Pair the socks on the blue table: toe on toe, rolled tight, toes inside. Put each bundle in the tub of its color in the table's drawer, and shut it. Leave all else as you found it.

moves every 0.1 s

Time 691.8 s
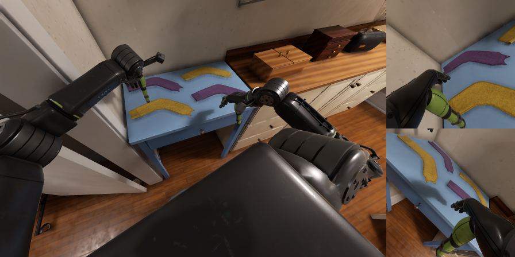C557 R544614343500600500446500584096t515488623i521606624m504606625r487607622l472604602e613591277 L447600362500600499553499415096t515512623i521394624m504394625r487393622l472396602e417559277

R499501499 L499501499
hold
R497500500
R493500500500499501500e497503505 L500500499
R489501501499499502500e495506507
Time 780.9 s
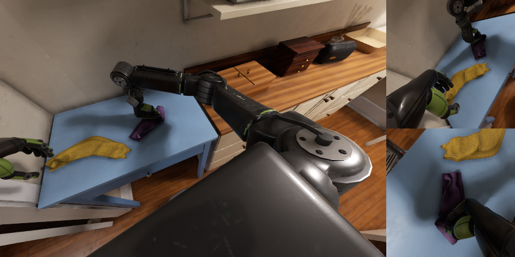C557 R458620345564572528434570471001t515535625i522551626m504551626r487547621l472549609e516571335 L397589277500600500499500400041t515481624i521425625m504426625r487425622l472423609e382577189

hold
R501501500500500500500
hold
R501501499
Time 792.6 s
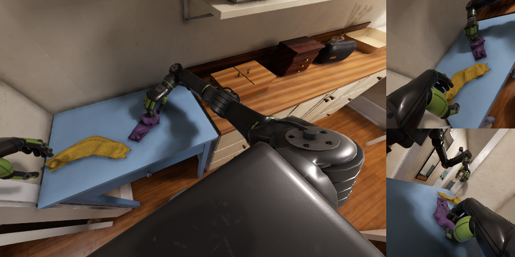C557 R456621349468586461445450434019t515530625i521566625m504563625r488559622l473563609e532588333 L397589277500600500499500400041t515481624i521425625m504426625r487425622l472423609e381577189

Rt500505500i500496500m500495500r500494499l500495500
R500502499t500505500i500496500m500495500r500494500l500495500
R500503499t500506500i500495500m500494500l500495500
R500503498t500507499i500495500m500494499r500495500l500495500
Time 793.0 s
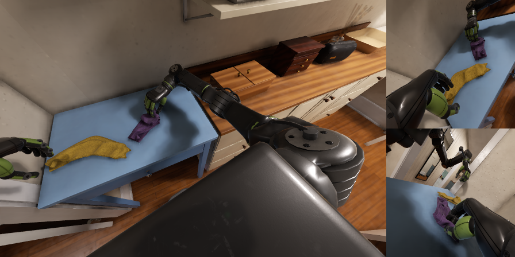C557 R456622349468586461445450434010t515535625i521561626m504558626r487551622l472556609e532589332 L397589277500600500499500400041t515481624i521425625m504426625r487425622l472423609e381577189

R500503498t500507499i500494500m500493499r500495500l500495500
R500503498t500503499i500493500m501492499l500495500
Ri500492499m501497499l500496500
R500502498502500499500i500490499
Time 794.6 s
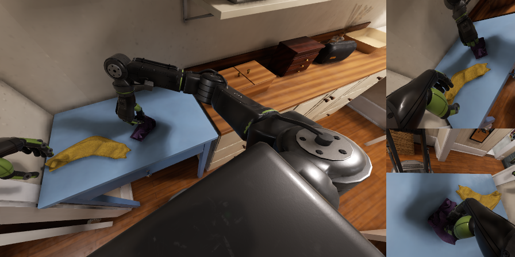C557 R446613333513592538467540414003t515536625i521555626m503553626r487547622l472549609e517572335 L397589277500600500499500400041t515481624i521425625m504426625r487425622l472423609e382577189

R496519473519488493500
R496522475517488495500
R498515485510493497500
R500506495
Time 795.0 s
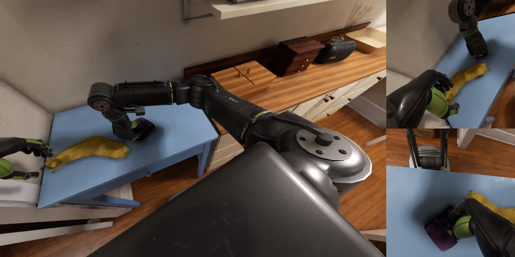C557 R444620324513579560484562423003t515536625i521555626m503553626r487547622l472549609e511573331 L397589278500600500499500400041t515481624i521425625m504426625r487425622l472423609e382577189

hold
hold
R501500499t501516495r500501500
R501500498t501510496i500497498m501500498r500506500l499505501
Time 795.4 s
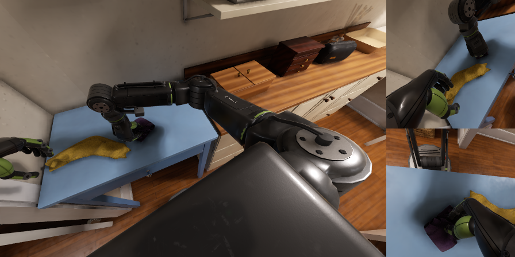C557 R444620324513579560484562423003t515536625i521555626m503553626r487547622l472549609e510573331 L397589278500600500499500400041t515481624i521425625m504426625r487425622l472423609e382577189

R501499497t500498498i500506499m501509499r500513500l499512501
R501498496498500501500t500490499i500513500m501515500r500515500l499519501
R500495495495500501500t500488500i500513500m500513500r500517500l500514500
R500492495492500502500t500489500r500509500l501506499
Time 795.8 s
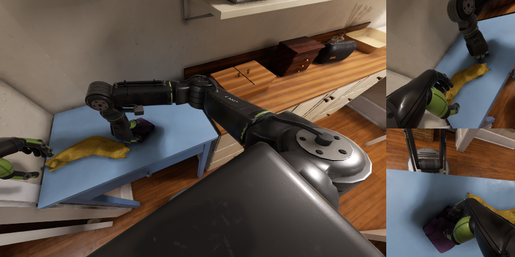C557 R444618322512582556483557420026t515526624i521567626m504567626r487565622l471567610e511573331 L397589277500600500499500400041t515481624i521425625m504426625r487425622l472423609e382577189

R500487497488500503500t500496500i500503500r500506500l502505499
R502484501483500504500t499500500
R504483509477500505500t500501500i500499500e513493509
R505484518473500506500t500501500l500501500e515490510
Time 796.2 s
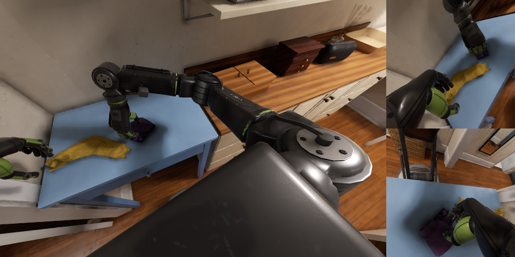C557 R444611323506595529481530407029t515525624i521569626m504569625r487569622l473571609e514572334 L397589278500600500499500400041t515481624i521425625m504426625r487425622l472423609e382577189

R506487528471500507500m500499500
R508493533471500506500
R508498530475500505500e497495500
R507500526480500505500e490491499
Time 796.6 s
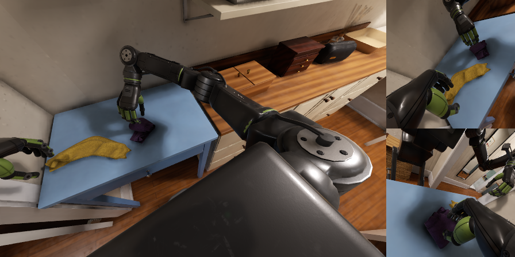C557 R447608335498599489480488403028t515525624i521568626m504568625r487569622l473571609e516571335 L397589277500600500499500400041t515481624i521425625m504426625r487425622l472423609e382577188

R506499524482500504500e480490493
R504500514488500502500e482492493
R502501504
hold
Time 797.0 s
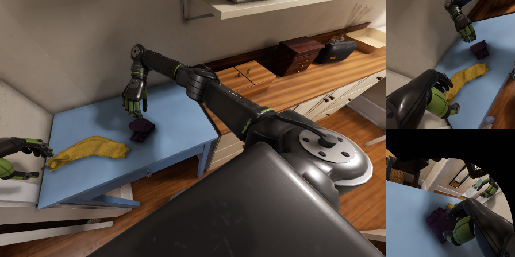C557 R447607339495596474481474406028t515525624i521568626m504568625r487569622l473571609e510568333 L397589277500600500499500400041t515481624i521425625m504426625r487425622l472423609e382577188

R502501500501500500500
hold
R501502499500501500500t500497500i500504500m500504500r500504500l500504500
R503506499494508502500t500493500i500507500m500507500r500507500l500507500
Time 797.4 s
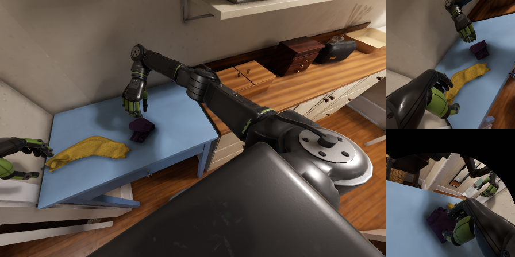C557 R447608339494596473479473406032t515524624i521570626m504570625r487571622l473573609e511568333 L397589277500600500499500400041t515481624i521425625m504426625r487425622l472423609e382577189

R506511499486516505500
R508515499484518506500
R506518499487515505500
R503521497492510504500
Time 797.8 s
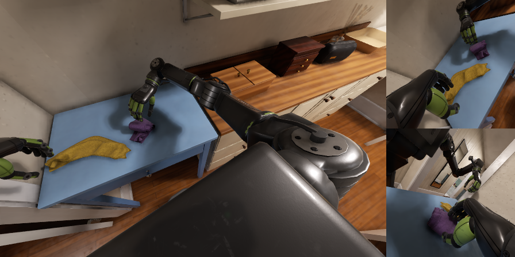C557 R449613338480589458462454420042t515518624i521575626m504575626r487576622l473578609e522579334 L397589277500600500499500400041t515481624i521425625m504426625r487425622l472423609e381577188

R501523496496505502500
R500516497
R500507499
hold
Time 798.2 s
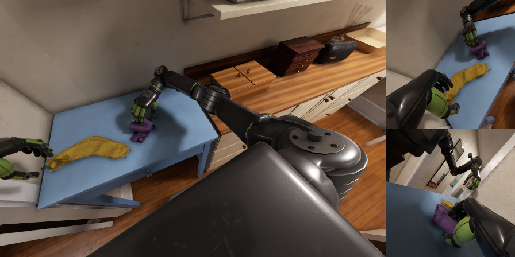C557 R449620338476587456459450424042t515518624i521575626m504575625r487576622l473578609e523584333 L397589277500600500499500400041t515481624i521425625m504426625r487425622l472423609e381577189

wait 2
R501501499
Rt500506500i500495500m500495500r500494500l500496500
hold
R501502499i500494500m500495500r500494500l500496500
Rt500504500i500494500m500494500r500494500l500496500
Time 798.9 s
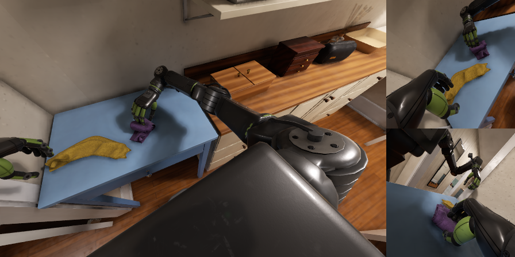C557 R449620337476587456459450424032t515524624i521570626m504570626r487570622l472574609e523584332 L397589277500600500499500400041t515481624i521425625m504426625r487425622l472423609e381577189

R500502498t500503500i500494500r500494500l500495500
R500502498t500503500i500494500m500494500r500494500
R500503498t500504500i500494500m500494500r500494500l500495500
Rt500504500i500494500m500494500r500494500l500495500
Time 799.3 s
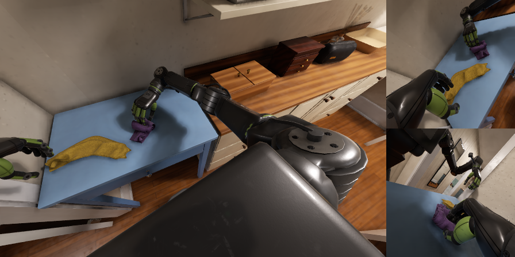C557 R448621337476587456459450424022t515527624i521564626m504563626r487562622l472569609e523584332 L397589277500600500499500400041t515481624i521425625m504426625r487425622l472423609e381577189

R501503499t500504500i500493499m500494499r500494500l500495500
R501503499t500504500i500493499m500494499r500494500l500494500
R500503498t500505500i500493500m500494500r500494500l500494500
R500503498t500505500m500495500r500494500l500494500
